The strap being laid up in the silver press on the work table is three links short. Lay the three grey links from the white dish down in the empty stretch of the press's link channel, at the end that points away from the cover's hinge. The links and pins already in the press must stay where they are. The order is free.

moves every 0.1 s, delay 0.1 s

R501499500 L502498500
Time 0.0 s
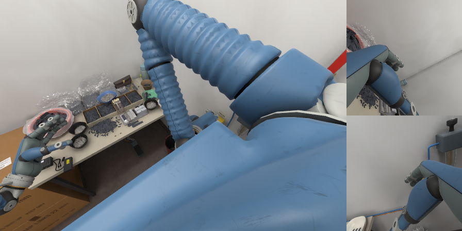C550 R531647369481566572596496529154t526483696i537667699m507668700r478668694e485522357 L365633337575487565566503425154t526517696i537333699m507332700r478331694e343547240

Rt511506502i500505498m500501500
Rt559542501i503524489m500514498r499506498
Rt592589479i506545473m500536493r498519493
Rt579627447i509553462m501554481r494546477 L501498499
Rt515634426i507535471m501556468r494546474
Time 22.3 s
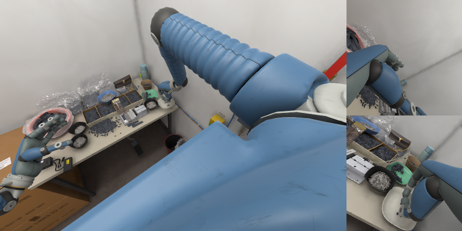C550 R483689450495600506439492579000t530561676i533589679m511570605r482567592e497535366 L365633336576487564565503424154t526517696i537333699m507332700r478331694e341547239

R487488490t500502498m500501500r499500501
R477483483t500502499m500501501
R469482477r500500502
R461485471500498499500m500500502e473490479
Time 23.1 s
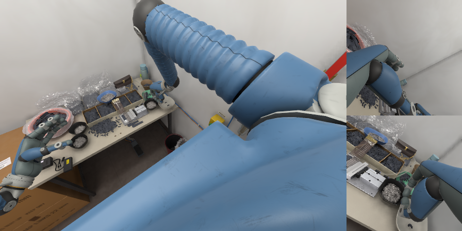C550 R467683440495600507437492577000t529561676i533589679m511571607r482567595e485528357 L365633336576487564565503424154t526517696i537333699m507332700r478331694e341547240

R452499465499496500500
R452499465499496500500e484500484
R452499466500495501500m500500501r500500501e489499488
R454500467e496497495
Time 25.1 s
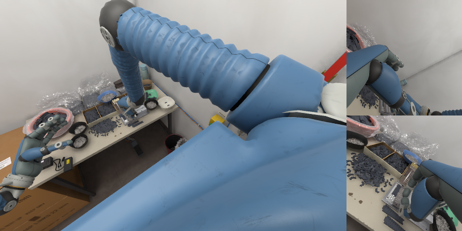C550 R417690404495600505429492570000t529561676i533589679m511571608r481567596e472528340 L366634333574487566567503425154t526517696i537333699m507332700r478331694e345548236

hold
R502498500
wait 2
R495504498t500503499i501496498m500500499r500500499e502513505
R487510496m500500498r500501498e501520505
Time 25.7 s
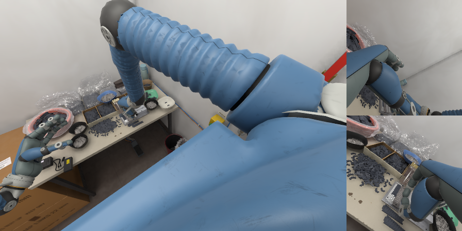C550 R417690404494600505429492570000t529561676i533589679m511571608r481567596e472528340 L366634333574487566567503425154t526517696i537333699m507332700r478331694e345548235

R480517494500499500500m500500497e498529503
R477519494r500501498e494533498
R480518495e493533496
R485517495e494530495
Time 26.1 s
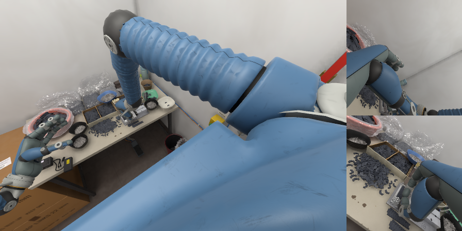C550 R411697402495600505429493570000t529561676i533589679m511571605r481568593e471535340 L366634333574487566567503425154t526517696i537333699m507332700r478331694e345548235

R492513497e496527498
R497510498e499520499
Re500517502
hold
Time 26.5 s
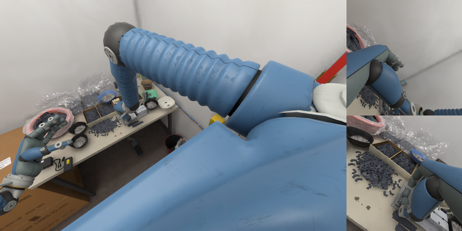C550 R409700402495600505429493570000t529561676i533589679m511571605r481568593e470539339 L367634333574487566567503425154t526517696i537333699m507332700r478331694e345548235

hold
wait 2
R501499499
hold
hold
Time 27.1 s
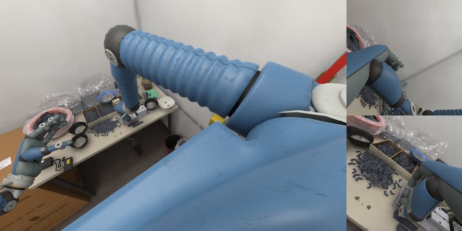C550 R408701402494600505429492570000t529561676i533589679m511571605r481568593e470540339 L366634333574487566567503425154t526517696i537333699m507332700r478331694e345548236

R500499499
hold
hold
hold
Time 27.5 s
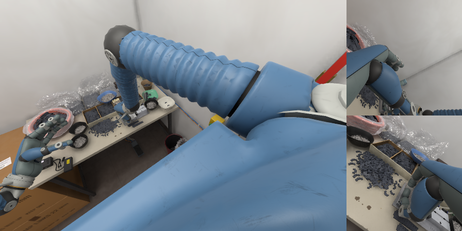C550 R408701402494600505429492570000t529561676i533588679m511571605r481568593e469541339 L366634333574487566567503425154t526517696i537333699m507332700r478331694e345548236

hold
hold
Ri500497499m500500499r500500499
Rt500501499i500499499
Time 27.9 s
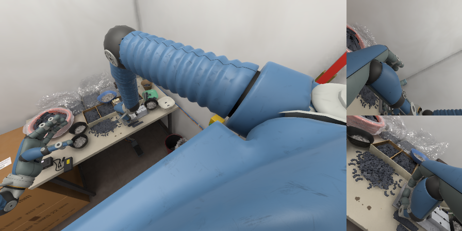C550 R408701402494600505429492570000t529561676i533588679m511571605r481568593e469541339 L366634333574487566567503425154t526517696i537333699m507332700r478331694e345548236

Rt500499500i500501500m500500501r500500501
Rt500498500i500502500m500500501r500500501
Rt500496500i500504500
Rt500495500i499505500
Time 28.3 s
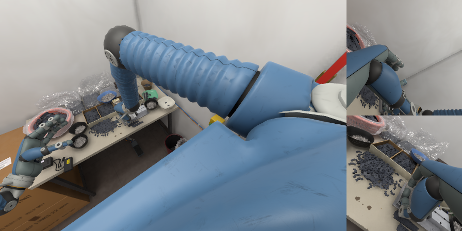C550 R408701402494600505429492570000t529560676i533589678m511571605r481568593e469541339 L366634333574487566567503425154t526517696i537333699m507332700r478331694e345548236

Rt500497500
hold
hold
hold
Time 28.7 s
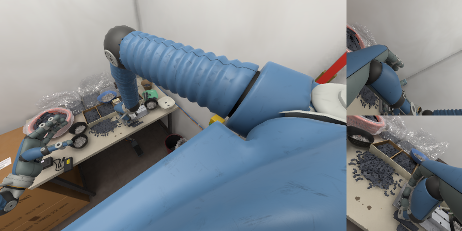C550 R408701401494600505429492570000t529556676i532594678m511571605r481568593e469541339 L366634333574487566567503425154t526517696i537333699m507332700r478331694e345548236

R502494499
R504488500
R509481501501501501500i500501500m500500503r500499502e505488505
R514476502501503501500m500499508r500498507e508483509
